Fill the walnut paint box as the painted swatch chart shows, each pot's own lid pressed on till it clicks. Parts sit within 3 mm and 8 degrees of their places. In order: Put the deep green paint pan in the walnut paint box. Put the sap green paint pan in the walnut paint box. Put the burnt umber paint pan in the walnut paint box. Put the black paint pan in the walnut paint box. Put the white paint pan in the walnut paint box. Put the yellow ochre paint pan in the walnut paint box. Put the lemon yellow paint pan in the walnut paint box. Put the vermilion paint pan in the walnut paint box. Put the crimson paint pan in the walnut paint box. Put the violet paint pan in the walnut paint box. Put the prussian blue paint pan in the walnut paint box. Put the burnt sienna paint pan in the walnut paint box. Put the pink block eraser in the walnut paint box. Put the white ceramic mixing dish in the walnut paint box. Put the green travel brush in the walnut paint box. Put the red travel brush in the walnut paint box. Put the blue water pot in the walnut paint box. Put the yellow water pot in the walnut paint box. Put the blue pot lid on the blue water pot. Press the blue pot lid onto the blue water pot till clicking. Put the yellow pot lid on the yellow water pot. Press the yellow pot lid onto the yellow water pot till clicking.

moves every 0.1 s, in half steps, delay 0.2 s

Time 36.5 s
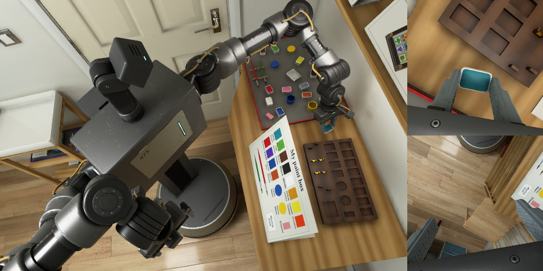C564 R457676266500600500567500574110e403611232 L594778376512596473409500458041e555683440

L559502451501536498500
L555508460500530500500
L536522475500518500500
L515534492
L502526501
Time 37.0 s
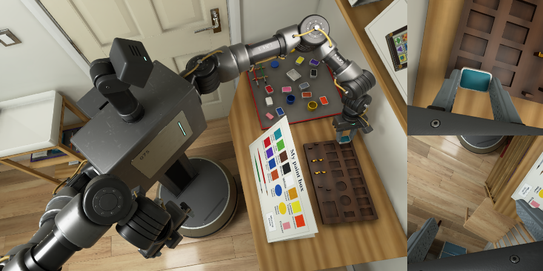C564 R457675266500600500567500574110e403611232 L609778363503596471401500490041e564683420

L499510502500500500500
hold
hold
L500508500
L500518500
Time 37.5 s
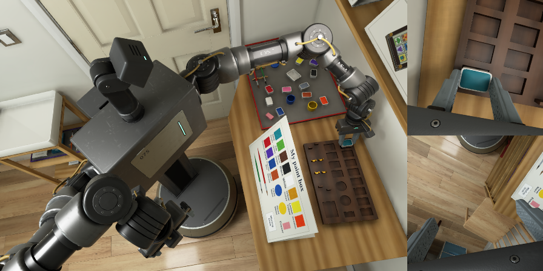C564 R457675266500600500567500574110e403611232 L611783362502596471400500493041e566686415

L500524500
L500520500
L500512500
hold
hold
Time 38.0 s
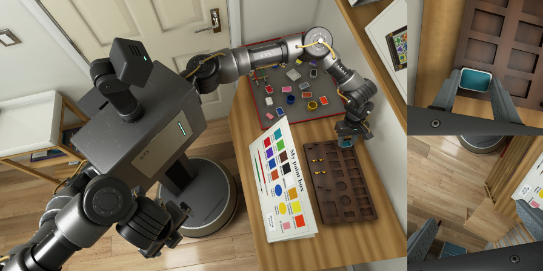C564 R457675266500600500567500574110e403611232 L611787362502596471400500493041e566688414

L499502502500502500500
hold
hold
L500502500500500500510
hold
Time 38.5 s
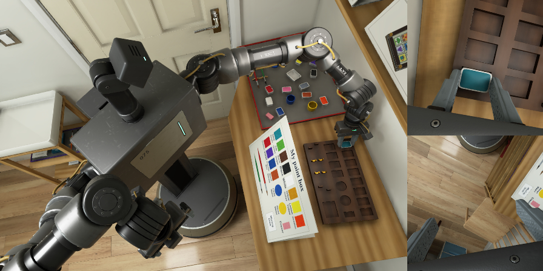C564 R457675266500600500567500574110e403611232 L611787362502595470400500494041e566688414

hold
hold
L499496502
L494472504500498500500
L487450509502494501500
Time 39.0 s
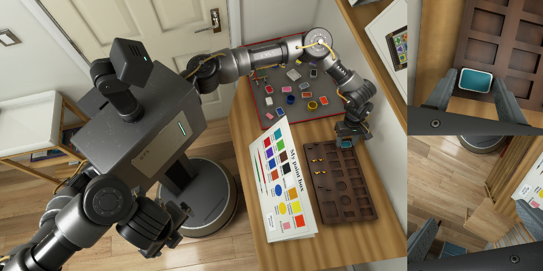C564 R457675266500600500567500574110e403611232 L611788362502595470400500494051e566688414

L462452533503484499500
L434470557504472500503
L419488576506464501500
L417496580505464503500
L420500583505462503500
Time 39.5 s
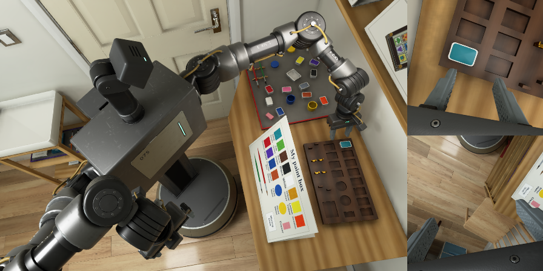C564 R457676265500600500567500574110e403611232 L601779370506596473402500479054e562684427

L421500584505462503500
L425500586505460504500
L430500588505462504500
L435500593506462505500
L437502594506462505500e425506568
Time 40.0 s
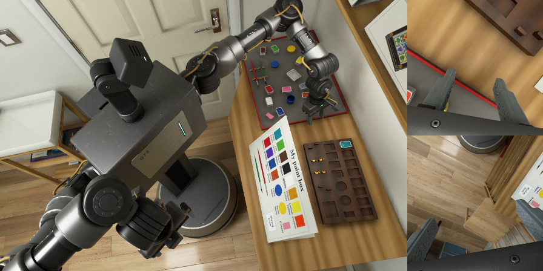C564 R457676266500600500567500574110e403611232 L581779391512597481415500447054e547684451

L443502595505460504500
L445502595505460504500
L450500598505462504500
L454500600504462506500e415506552
L458500604504460506500
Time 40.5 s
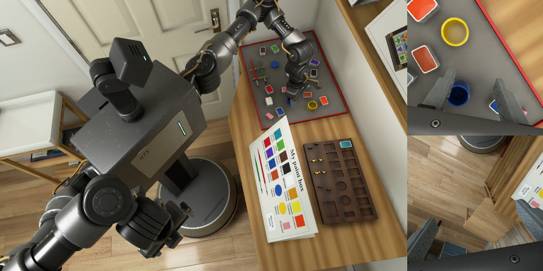C564 R457675266500600500567500574110e403611232 L566779416514599489438500422054e528685468

L464500602504460506500
L466500606504460506500
L471500606504462506500e430500526
L475500610502462505500
L481500608502462505500
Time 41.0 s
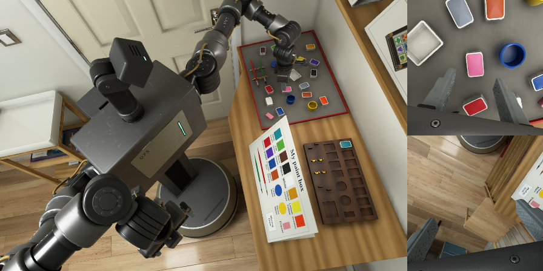C564 R457675266500600500567500574110e403611232 L556779443511599496469500405054e507685479

L483500612501460507500
L489498610501460507500e472494507
L493500615502460505500e480496504
L496500614502462505500e493500501
L500500614500464504500
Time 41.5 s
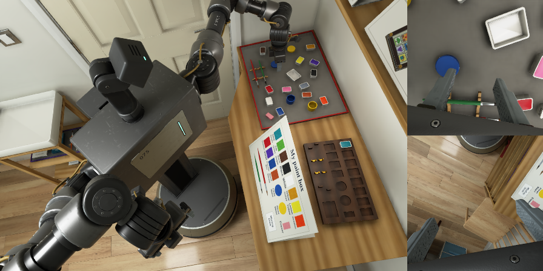C564 R457676266500600500567500574110e403611232 L552779471506600500504499400054e495684483

L506498612499464506500
L507498604500466504500
L510502589500470504500
L506516556501482503500
L506524525502492501500
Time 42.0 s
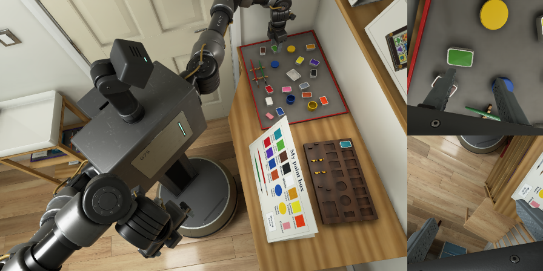C564 R457675266500600500567500574110e403611233 L553779499501600500535499406054e499683482

L501520507
hold
hold
hold
R499502502 L501518498
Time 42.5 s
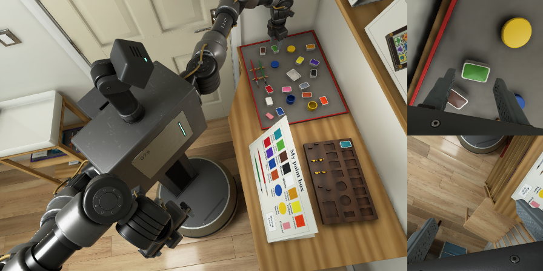C564 R457675266500600500567500574110e403611233 L553783505500600500541500409054e504686480

L499536497
L499540497
L500532500500502500500
L500518500
hold
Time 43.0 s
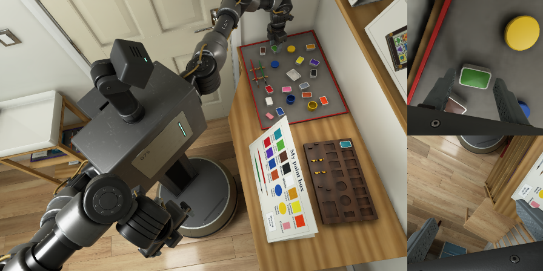C564 R457676266500600500567500574110e403611233 L553789504500600500540500409054e505689480

hold
L500500500500500500494
L500500500
L501500498500500500494
hold
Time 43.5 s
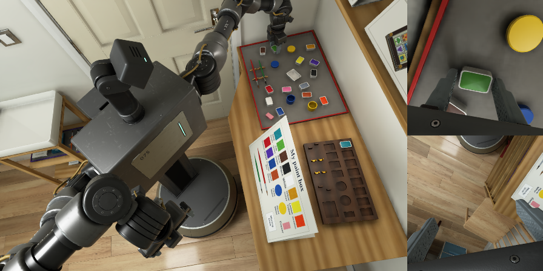C564 R457676266500600500567500574110e403611233 L553791505500600500540500408048e506690479

L498500499500500500494
hold
L500500500500500500494
hold
hold
L501472498
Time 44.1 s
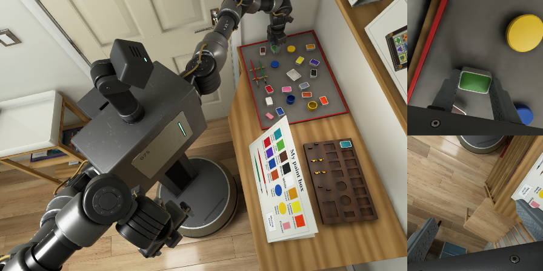C564 R457676266500600500567500574110e403611233 L553791504500600500540500408041e506690479

L503446488500504500500
L512434461500514500500
L525444430500524500500e493472505
L536464404500534500500e504484500
L541486393499538502500e525498494
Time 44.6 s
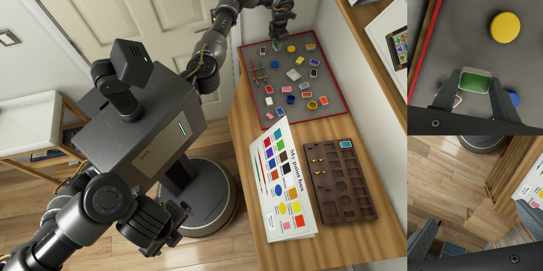C564 R457676266500600500567500574110e403611233 L555781499500600500534500406041e504684480

L543498390499540502500
L544502390497540501500
L543502390498540499500
L543500390498538499500
L541498389500538500500e561508472
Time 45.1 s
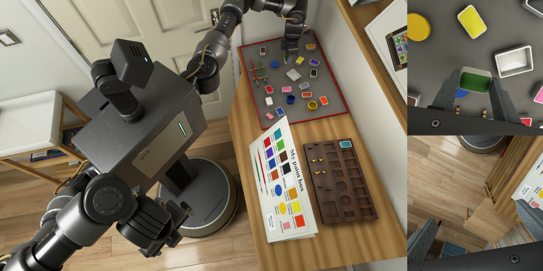C564 R457676266500600500567500574110e403611233 L566778473500600500501500400041e510682478

L542500391500540500500
L542500391500540500500
L541500393499538502500
L541500393500538500500
L542500391498540499500
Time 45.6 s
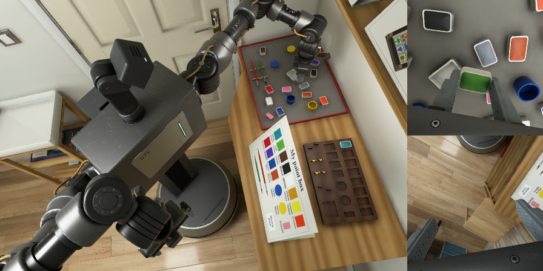C564 R457676266500600500567500574110e403611233 L576778444500600500466500406041e525683470

L540500390498540499500
L541498389500538500500
L542498391500538500500
L542500391500538500500
L542500391500540500500e564504413
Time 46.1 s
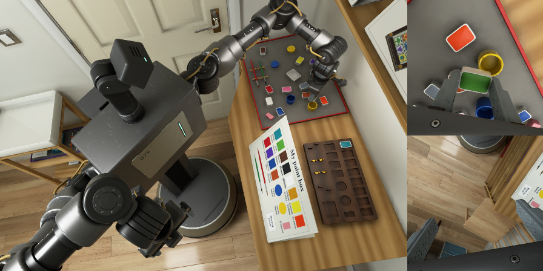C564 R457676266500600500567500574110e403611233 L587778416500600500436500423041e544685455

L542500391500540500500e561498407
L543498390498540499500
L542500391500538500500
L543498390500540500500
L542500391501540498500
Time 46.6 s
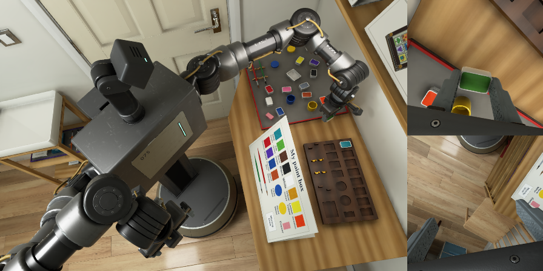C564 R457676266500600500567500574110e403611233 L598778388500600500413500450041e559686433

L540500390499538497500
L539500392498538499500
L537504400500536500500
L531510417500530500500
L518524449501518498500
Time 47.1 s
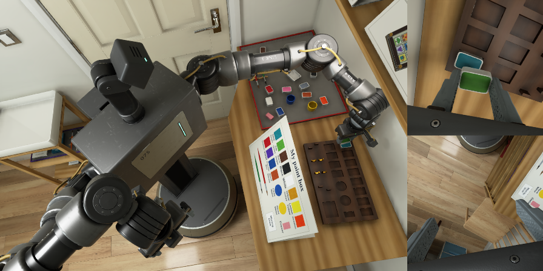C564 R457676266500600500567500574110e403611233 L608778361500600500402500482041e568687404

L507534481
R499498502 L501528503
hold
hold
hold
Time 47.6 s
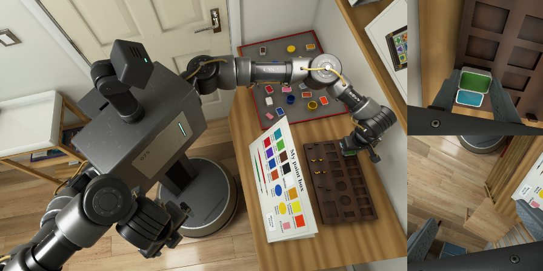C564 R457676266500600500567500574110e403611233 L612784352500600500400500493041e569691388

hold
hold
L500508500
L498516499
L498522499
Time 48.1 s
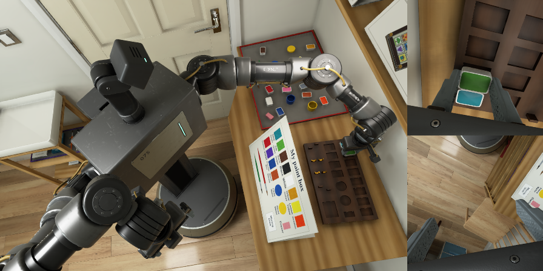C564 R457676266500600500567500574110e403611233 L612784352500600500400500493041e569691388

L501520498
L501512498
hold
hold
hold
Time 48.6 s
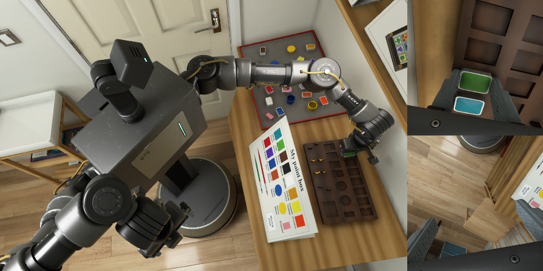C564 R457676266500600500567500574110e403611233 L612788352500600500400500493041e568693387

L500502500500500500510
hold
hold
hold
L499494502
L497472505
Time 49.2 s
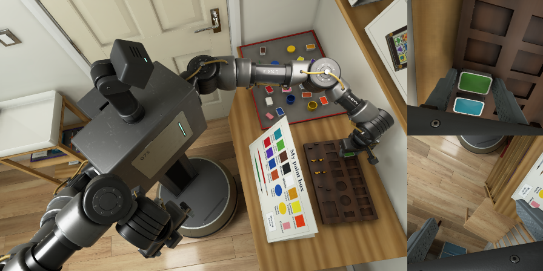C564 R457676266500600500567500574110e403611233 L612788351500600500400500493051e568693387

L495450515500496500500
L484450550500488500503
L473466587499478502500
L466486610499474502500
L464496616500472500500e477488620
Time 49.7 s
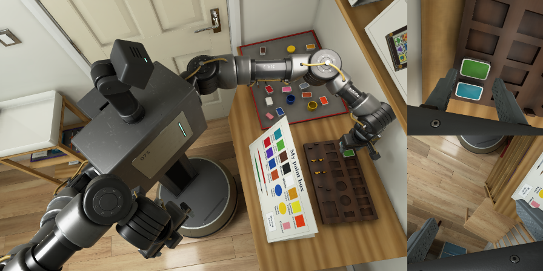C564 R457676265500600500567500574110e403611233 L610781355501600500401501490053e569689394

L462500615500472500500
L459500611500472500500
L457500610499472502500
L456498612499472502500
L457500612500472500500
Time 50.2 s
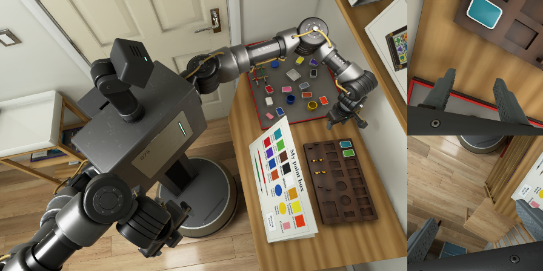C564 R457676266500600500567500574110e403611233 L601779384501600500406501466054e563686425

L454500613502470501500
L454500609502472501500
L452498608500472500500
L450498607500472500500
L450498607500472500500
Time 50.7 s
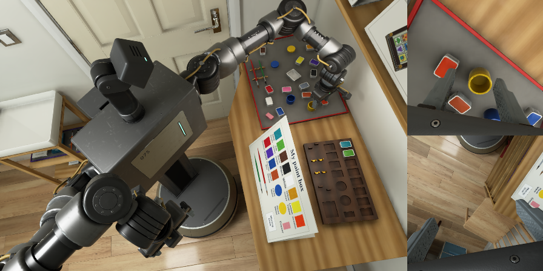C564 R457676266500600500567500574110e403611233 L590779413500600500418500443054e548685449

L448500608499472502500e424496565
Re498502504 L446500607499472502500e421500562
L445500604500472500500e417502555
L445500604500472500500
L442500605502472501500
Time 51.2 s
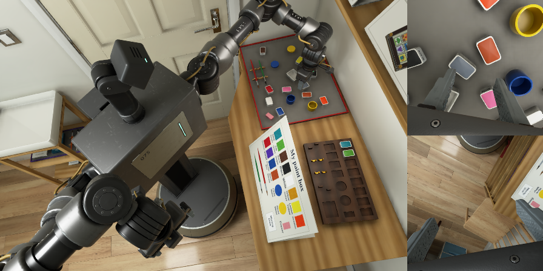C564 R457676266500600500567500574110e403612233 L577779440500600500434500425054e529684468

L441498603502472501500e426492537
L439498602500472500500e423496536
L438500601500472500500e425496530
L437500603500472500500e430494526
L438500601500472500500e437492520
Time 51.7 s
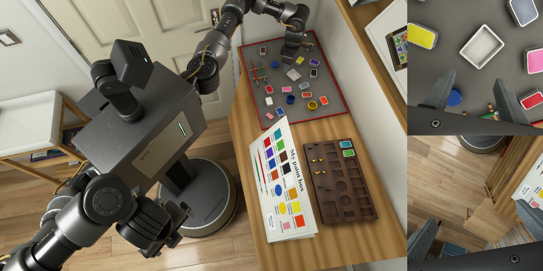C564 R457676266500600500567500574110e403611233 L562779467500600500455500411054e509682478

L436498600500472500500e439496515
L436498596502472501500
L437500587502474501500
L444502578501478498500
L464514551501486498500
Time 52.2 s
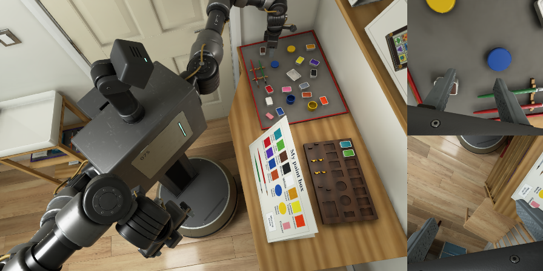C564 R457676266500600500567500574110e403611233 L546779493500600499479499402054e493681483

L484524523
L497522505502498501500
hold
hold
hold
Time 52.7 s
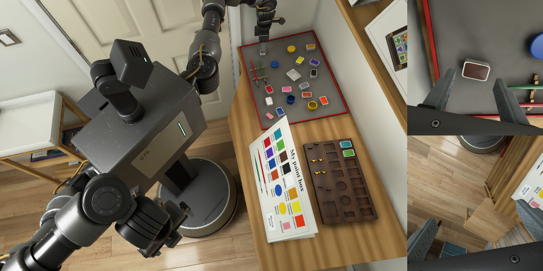C564 R457676266500600500567500574110e403611233 L537783504500600500490500401054e488682484

hold
hold
L501518498
L499534497e506526501
L498540499e505530498
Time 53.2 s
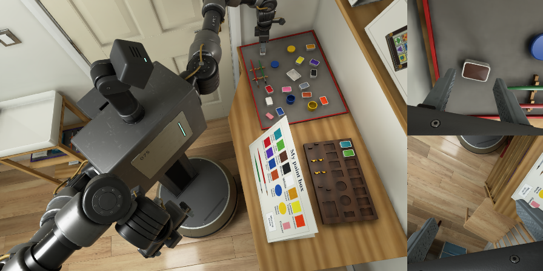C564 R457676266500600500567500574110e403611233 L537783504500600500490500400054e488682484

L497534501e507524499
L500520500e503518499
Le498508499
hold
L497498501500500500494
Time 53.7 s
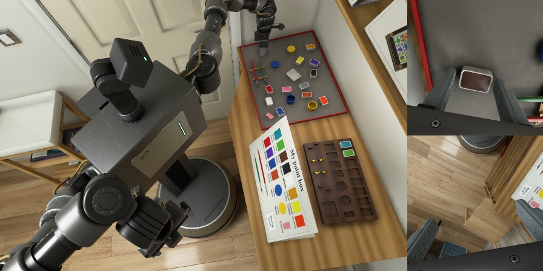C564 R457676266500600500567500574110e403611233 L537791504500600500490500400054e490688484

hold
L500500500500500500494
hold
L500498500500500500494
L498498499
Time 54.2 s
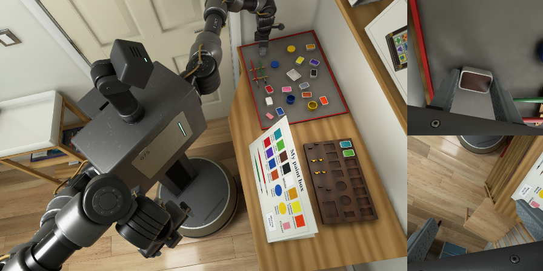C564 R457676266500600500567500574110e403611233 L537791504500600500490500400044e490688484

L498500499500500500494
hold
L500500500
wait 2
L502470496
L507444490500496500500
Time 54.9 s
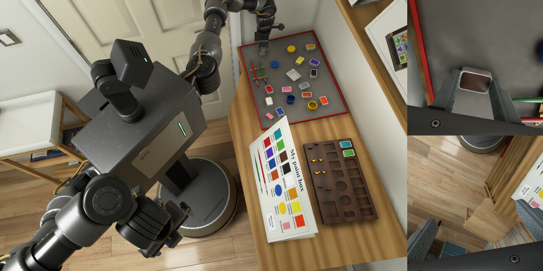C564 R457676266500600500567500574110e403611233 L537791504500600500490500401041e489688484

L524434465500488500500
L543444434500478500500
L558466413500472500500
L563488402498468499500e549500491
Re498498499 L565500398497468501500
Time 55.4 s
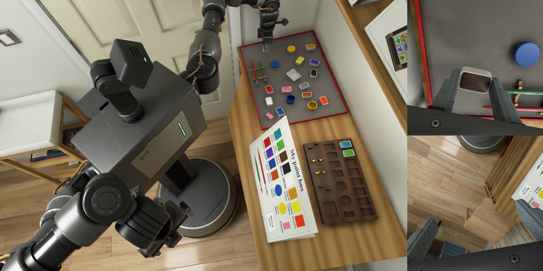C564 R457676266500600500567500574110e403611233 L542779497500600501498501400041e489682484

Re496502505 L562502399499468502500e563512484
L561502396500466500500e570510480
L560496396500466500500e575492474
L559500393500466500500e577496469
L558500395500466500500e579506465
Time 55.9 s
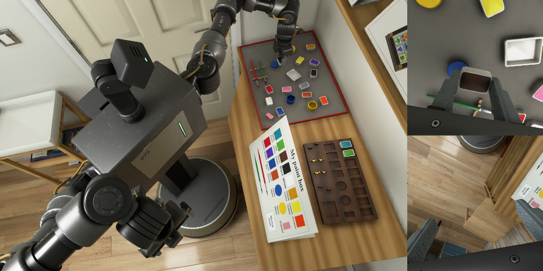C564 R457676266500600500567500574110e403611233 L558778472500600500526500404041e504683480

L556500394500466500500e579510461
L555500396498466499500e579508456
L553500395498468499500e580506450
L552498394500468500500e579504443
L551498391500466500500
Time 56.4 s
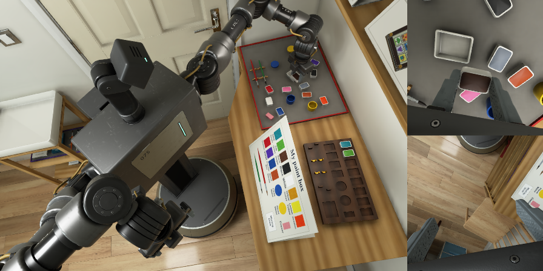C564 R457676266500600500567500574110e403611233 L573778445500600500554500416041e524684471

L551500391500466500500
L549500390500466500500
L546500391500466500500
L544500390500466500500
L544498390500466500500e561496412
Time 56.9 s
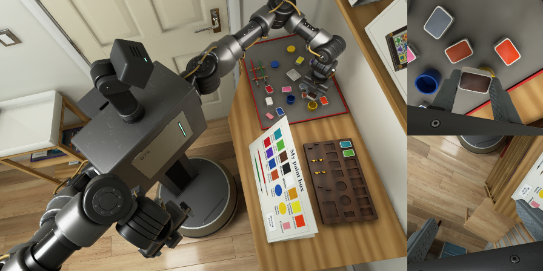C564 R457676266500600500567500574110e403611233 L586778417500600500576500435041e544684454

L545498389501466498500e556494403
L545498389501468498500
L541500389500468500500
L539500388498466499500
L536500389500466500500
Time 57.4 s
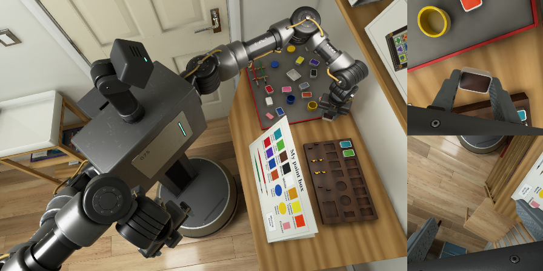C564 R457675266500600500567500574110e403611233 L597778389500600500592500460041e560684430

L537498387500468500500
L535498388501468498500
L535500386499468497500
L531504395501470498500
L525510412500474500500
